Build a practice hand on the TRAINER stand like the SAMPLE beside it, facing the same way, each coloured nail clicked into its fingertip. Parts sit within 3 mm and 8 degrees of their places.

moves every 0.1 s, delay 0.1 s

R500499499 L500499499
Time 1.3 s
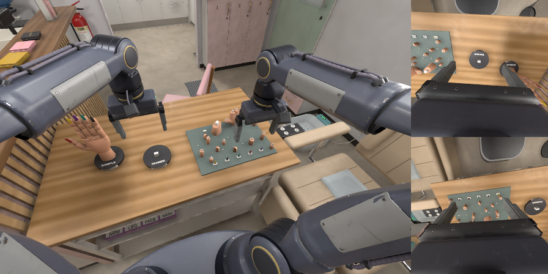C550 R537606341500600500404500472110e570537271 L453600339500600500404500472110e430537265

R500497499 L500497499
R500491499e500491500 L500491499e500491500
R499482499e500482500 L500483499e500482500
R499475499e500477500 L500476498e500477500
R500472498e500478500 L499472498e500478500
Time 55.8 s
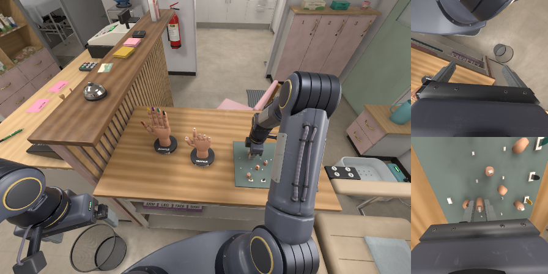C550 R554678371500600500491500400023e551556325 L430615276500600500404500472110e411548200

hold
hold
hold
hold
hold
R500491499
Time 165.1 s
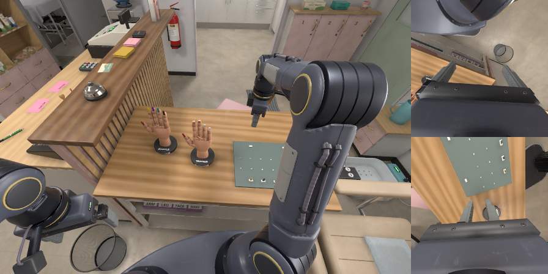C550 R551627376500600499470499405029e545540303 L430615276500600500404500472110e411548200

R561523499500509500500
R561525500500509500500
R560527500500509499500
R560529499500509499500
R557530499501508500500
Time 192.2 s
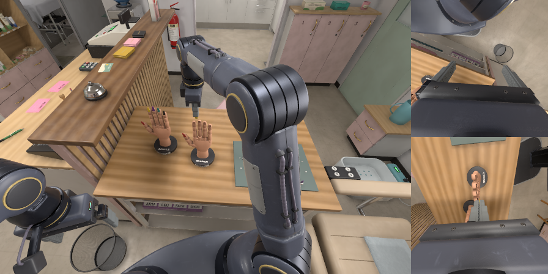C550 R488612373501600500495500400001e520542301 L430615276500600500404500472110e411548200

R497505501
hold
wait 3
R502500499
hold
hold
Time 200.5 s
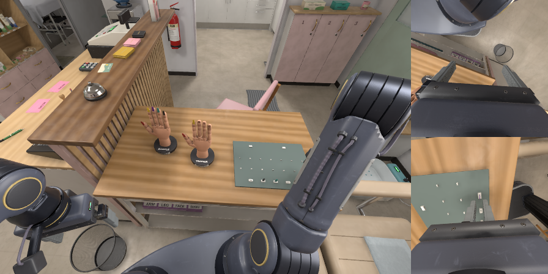C549 R604669339500600500494500400016e568548308 L430615276500600500404500472110e411548200

R499499500
hold
hold
hold
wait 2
R500504499500501500500
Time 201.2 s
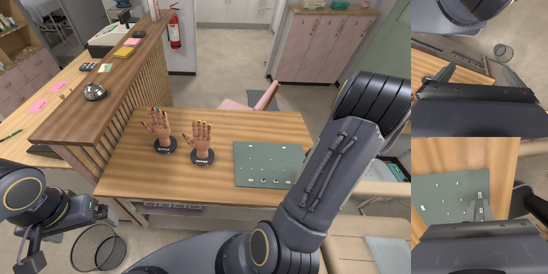C549 R604669339500600500494500400016e568548308 L430615276500600500404500472110e411548200

R500510498
R500517499
R500521499
R500518499
R499511499
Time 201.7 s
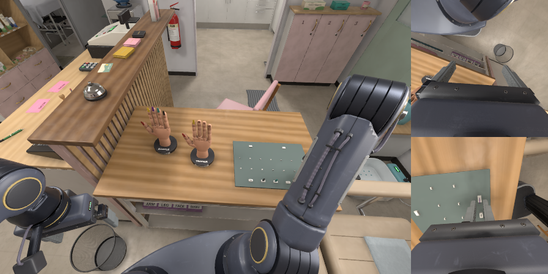C550 R604677338500600500493500400016e570552313 L430615276500600500404500472110e410548200

R499505499
Re497501503
hold
R500499500500501500484
hold
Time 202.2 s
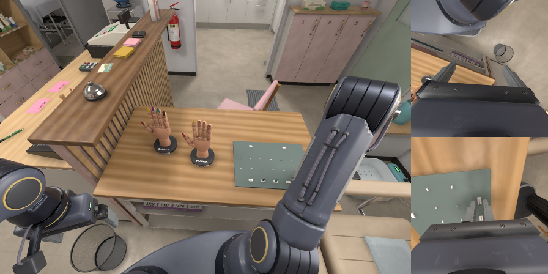C550 R604679338500600500493500400016e570554315 L430615276500600500404500472110e411548200

hold
hold
hold
hold
hold
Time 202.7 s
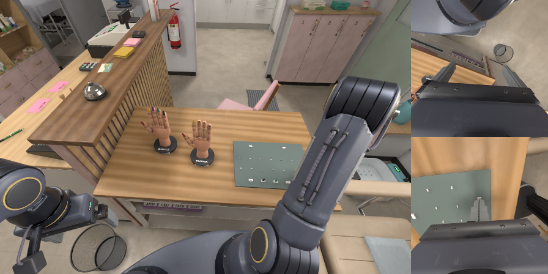C549 R604679338500600500493500400001e570554315 L430615276500600500404500472110e410548200

hold
R499491499
R497481500
R487468504
R475459507
R462455511
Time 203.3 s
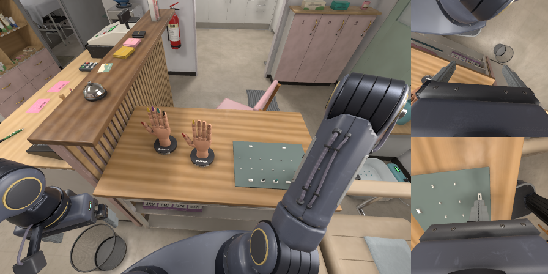C550 R603674339500600500493500400001e567549311 L430615276500600500404500472110e410548200

R454457513500499500500
R449460515e480481470
R448463516
R446464517
R445465517
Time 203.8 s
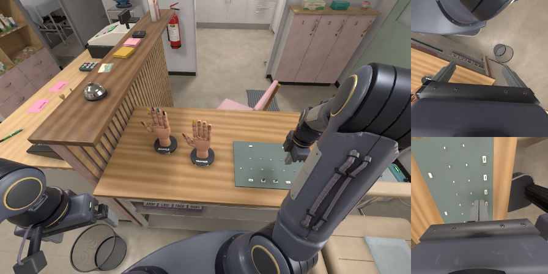C549 R578650347500600500494500400001e556538294 L430615276500600500404500472110e411548201

R445467516
R444468517
R444469517e481498500
R444471517
R442472517500499500500
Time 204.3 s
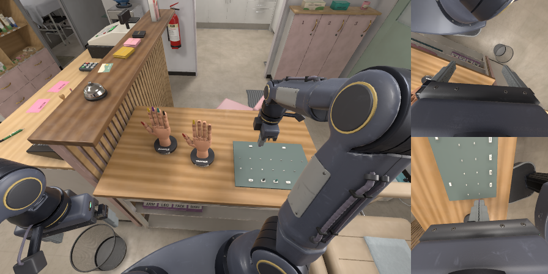C549 R548632356500600500494500400001e550535288 L430615276500600500404500472110e411548201

R442472518
R443474518
R441475518
R441477518e463508514
R444479517e463511515
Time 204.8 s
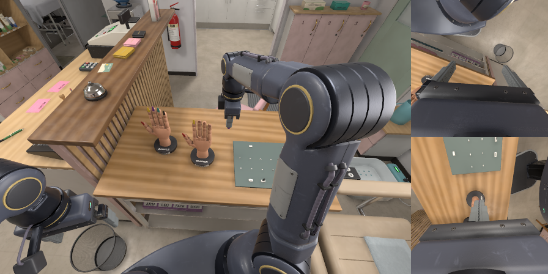C549 R517617366501600500494500400001e535536293 L430615276500600500404500472110e411548200

R450485515e468512514
R460492512e475512513
R474500507e483509510
R488505503e492505505
R497504501e497502502
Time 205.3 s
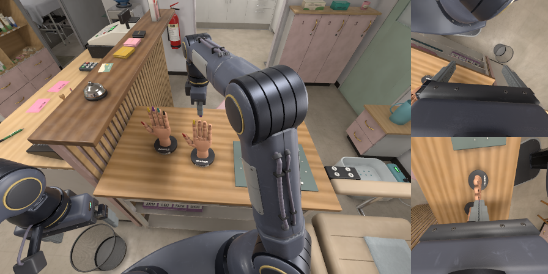C550 R493612373501600500495500400001e519542300 L430616276500600500404500472110e411548200

hold
hold
R502500499
hold
hold
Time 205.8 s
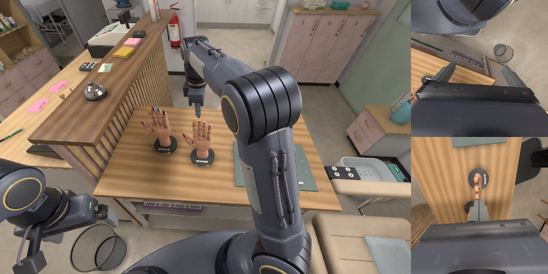C550 R492613374500600500495500400001e518543301 L430615276500600500404500472110e411548200

hold
hold
hold
hold
hold
R502499499
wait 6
R501503499500499501500
R501507499
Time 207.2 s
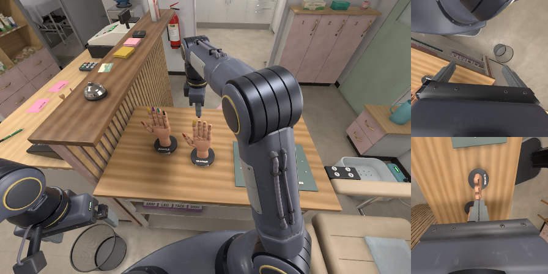C550 R492613374500600500495500400001e519542301 L430615276500600500404500472110e411548200

R501508499500499500500
R500507498500499500500
R500507499
R501507499
R501507500
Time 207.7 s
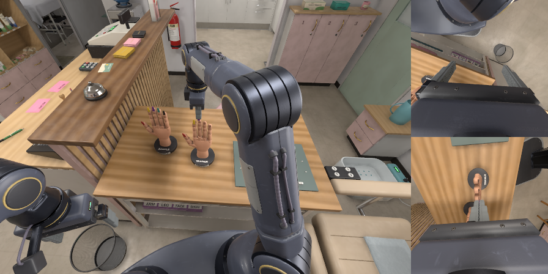C550 R492617374500600500496500400001e519543301 L430615276500600500404500472110e411548200

R501506501
R501506501
R501506499
R501508498
R501510498
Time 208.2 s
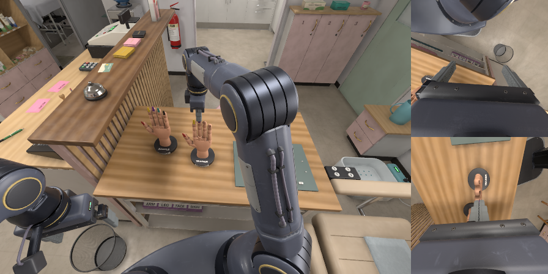C549 R492620374500600500496500400001e518543302 L430615276500600500404500472110e411548200

hold
hold
hold
R501503499500501500500
R501500499500502500500
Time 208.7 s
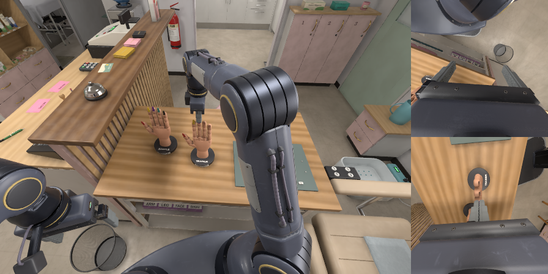C549 R492622374499600500496500400001e518543303 L430616276500600500404500472110e411548201

R501497499
R501495499
R501495499
hold
hold
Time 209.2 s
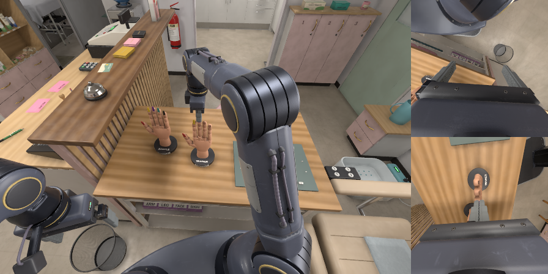C550 R492620374499600500495500400001e518543302 L430615276500600500404500472110e411548200

hold
R501502499
R501505499500500500515
R501504499
hold
R501501499
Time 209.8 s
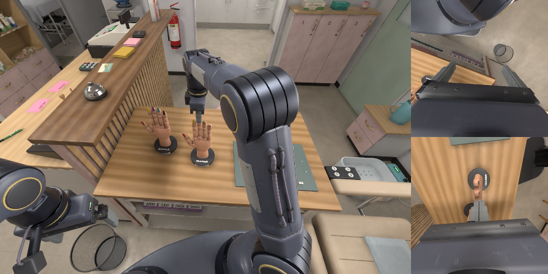C549 R492621374499600500495500400001e518543302 L430615276500600500404500472110e411548200

hold
hold
hold
hold
R501491499
R503482498
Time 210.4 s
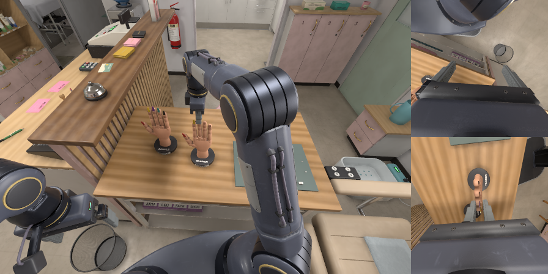C550 R492622374500600500495500400016e518543302 L430615276500600500404500472110e411548200

R513478494
R526482488e516489486
R543496482e525486481
R555512477
R561523476
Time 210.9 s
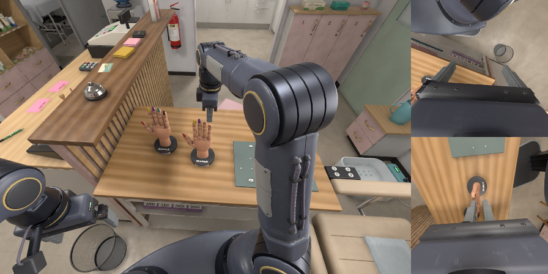C549 R506616368499600500495500400016e526539296 L430615275500600500404500472110e411548200

R559528476
R558533476500501499500
R556534476
R555535477
R556538477e518501499
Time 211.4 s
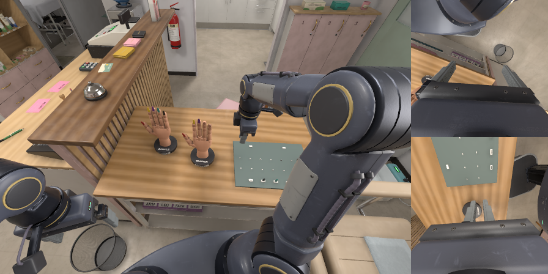C549 R536632356500600500494500400016e545535289 L430615276500600500404500472110e411548200

R554539478
R552539479
R552541478
R548541480
R541539483
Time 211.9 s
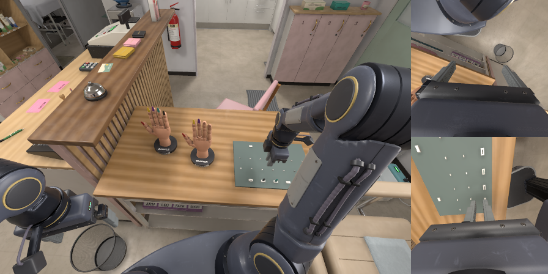C549 R565654345500600500494500400016e553536293 L430615276500600500404500472110e411548200

R532535487
R520526491
R508516495
R502508498
hold
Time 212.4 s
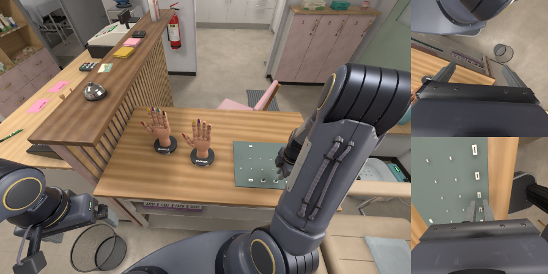C549 R577669340500600500494500400016e557542304 L430615276500600500404500472110e411548200

hold
hold
hold
hold
R499499500
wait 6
R500505499
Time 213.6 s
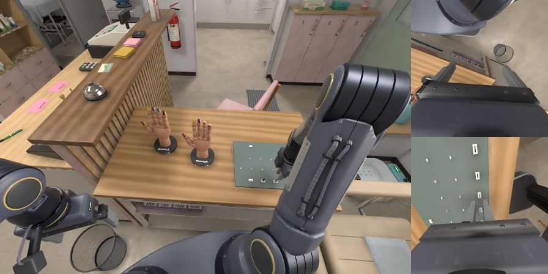C549 R576669340500600500494500400016e557543305 L430615276500600500404500472110e411548200

R500511499
R500517499499501500500
R501521500
R501517500
R500511499
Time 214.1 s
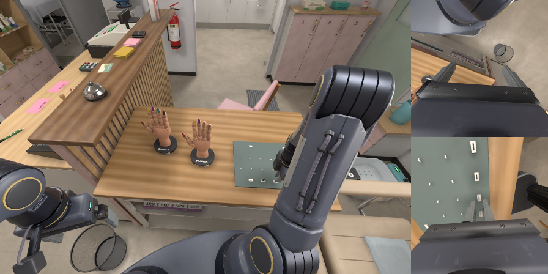C549 R577676340500600499493499400016e558547311 L430615276500600500404500472110e411548200

R500504499
hold
hold
R500500499501500500484
hold
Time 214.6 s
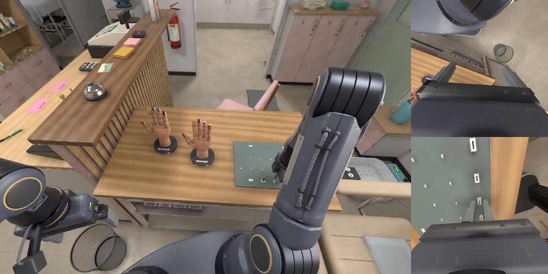C549 R577679340500600499493499400016e559549314 L430615276500600500404500472110e411548200

R500499499500500500500
hold
hold
hold
hold
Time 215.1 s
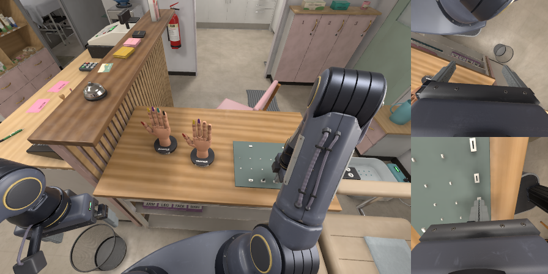C549 R577679340500600500493500400001e559549314 L430615276500600500404500472110e411548200

hold
R499492500e494495496
R497481501e491489488
R489467504e486482475
R480456508e483478466
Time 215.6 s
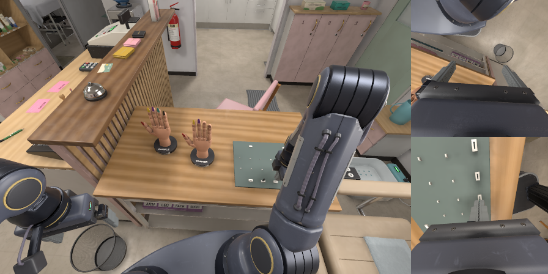C550 R576674340500600500493500400001e557547311 L430616276500600500404500472110e411548200

R468451512
R460451516
R456453518
R453454520500499500500
R452458520
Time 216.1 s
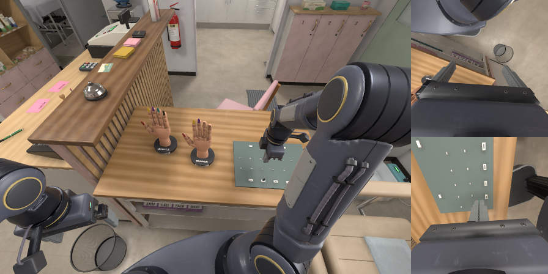C549 R557648349500600500493500400001e550536293 L430615276500600500404500472110e411548201

R450459521e483497494
R448460521
R448463521
R447464522
R446466522
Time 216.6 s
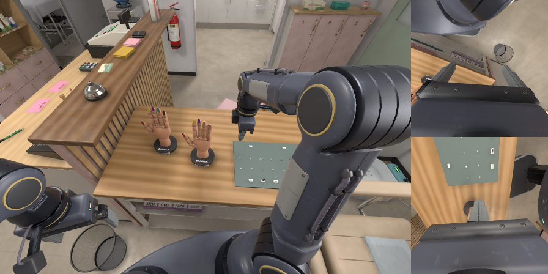C549 R529627360500600500494500400001e541535290 L430615276500600500404500472110e411548201

R446468521
R448472521500499501500e466510515
R455479519
R461486516
R476497510
